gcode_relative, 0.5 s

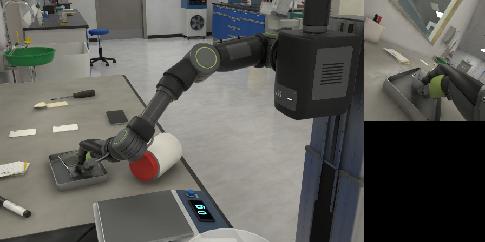R 659 -143 35, 37 -31 -88, 31 -85 43, 1, tips 15 42 113, 24 60 112, 7 58 115, -12 48 55, -26 45 51. Camera 673 854 533, -27 -89 -35, -96 30 -1

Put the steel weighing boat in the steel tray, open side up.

G91 G1 X0.0 Y0.9 Z4.1 A0.0 B0.0 C0.0 S24.0
M100 (thumb) 0.9 -14.1 0.8
M100 (index) 1.1 10.0 1.6
M100 (middle) -0.1 14.1 -0.8
M100 (ring) 0.0 -1.7 5.4
M100 (little) -0.2 -1.1 4.3
